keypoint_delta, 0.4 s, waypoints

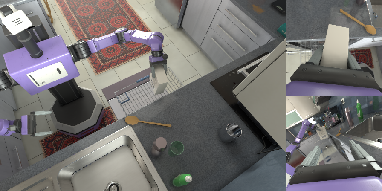R -443 918 308, 98 7 17, 14 27 -95, 94. L 144 923 627, 17 81 -56, -96 0 -28, 64. Camera 1318, 4 89 46, 100 -5 0

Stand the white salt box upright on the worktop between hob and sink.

R499500500499499500499499500 L484449496531490486507490496
